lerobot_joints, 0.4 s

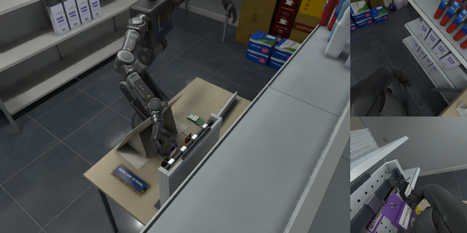R joints 82 73 -104 51 27 -28 156, 534 -799 273, 85 -17 -51, -19 -98 1, 45, tips 15 16 124, 24 76 125, 6 76 125, -10 43 56, -22 42 51. L joints 43 77 -21 119 82 -89 115, 418 332 373, 26 -68 -69, -42 -72 55, 63, tips 15 -7 124, 24 -86 126, 6 -85 125, -10 -40 66, -21 -39 60. Torso joints 374. Base. Camera 903 -1482 1279, -32 62 -71, 89 45 0
{"right_j1.pos": 81.6, "right_j2.pos": 72.6, "right_j3.pos": -104.2, "right_j4.pos": 51.1, "right_j5.pos": 27.1, "right_j6.pos": -27.6, "right_j7.pos": 156.3, "right_grip.pos": 47, "right_thumb_x.pos": 14.5, "right_thumb_y.pos": 16.2, "right_thumb_z.pos": 124.2, "right_index_x.pos": 23.5, "right_index_y.pos": 76.1, "right_index_z.pos": 125.4, "right_middle_x.pos": 6.3, "right_middle_y.pos": 76.4, "right_middle_z.pos": 125.2, "right_ring_x.pos": -10.2, "right_ring_y.pos": 42.6, "right_ring_z.pos": 56.2, "right_little_x.pos": -21.8, "right_little_y.pos": 41.5, "right_little_z.pos": 51.3, "left_j1.pos": 43.3, "left_j2.pos": 77.1, "left_j3.pos": -20.7, "left_j4.pos": 119.2, "left_j5.pos": 82.0, "left_j6.pos": -88.6, "left_j7.pos": 114.7, "left_grip.pos": 66, "left_thumb_x.pos": 15.2, "left_thumb_y.pos": -7.4, "left_thumb_z.pos": 124.5, "left_index_x.pos": 24.1, "left_index_y.pos": -85.6, "left_index_z.pos": 125.6, "left_middle_x.pos": 6.0, "left_middle_y.pos": -85.5, "left_middle_z.pos": 124.9, "left_ring_x.pos": -9.9, "left_ring_y.pos": -39.9, "left_ring_z.pos": 66.1, "left_little_x.pos": -21.1, "left_little_y.pos": -38.6, "left_little_z.pos": 60.0, "t1.pos": 373.8, "forward.pos": 0.0, "left.pos": 0.0, "turn_left.pos": 0.0}

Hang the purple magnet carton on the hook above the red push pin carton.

{"right_j1.pos": 80.2, "right_j2.pos": 67.7, "right_j3.pos": -104.1, "right_j4.pos": 43.4, "right_j5.pos": 30.5, "right_j6.pos": -25.0, "right_j7.pos": 154.1, "right_grip.pos": 32, "right_thumb_x.pos": 16.1, "right_thumb_y.pos": 27.5, "right_thumb_z.pos": 123.3, "right_index_x.pos": 23.4, "right_index_y.pos": 69.2, "right_index_z.pos": 124.2, "right_middle_x.pos": 6.1, "right_middle_y.pos": 71.3, "right_middle_z.pos": 124.1, "right_ring_x.pos": -10.5, "right_ring_y.pos": 42.1, "right_ring_z.pos": 55.7, "right_little_x.pos": -21.1, "right_little_y.pos": 40.7, "right_little_z.pos": 52.0, "left_j1.pos": 43.3, "left_j2.pos": 77.1, "left_j3.pos": -20.7, "left_j4.pos": 119.3, "left_j5.pos": 82.0, "left_j6.pos": -88.5, "left_j7.pos": 114.7, "left_grip.pos": 66, "left_thumb_x.pos": 15.2, "left_thumb_y.pos": -7.5, "left_thumb_z.pos": 124.5, "left_index_x.pos": 24.1, "left_index_y.pos": -85.6, "left_index_z.pos": 125.6, "left_middle_x.pos": 5.9, "left_middle_y.pos": -85.5, "left_middle_z.pos": 124.9, "left_ring_x.pos": -9.9, "left_ring_y.pos": -39.8, "left_ring_z.pos": 66.1, "left_little_x.pos": -20.9, "left_little_y.pos": -38.6, "left_little_z.pos": 60.0, "t1.pos": 373.8, "forward.pos": 0.1, "left.pos": 0.2, "turn_left.pos": 0.0}
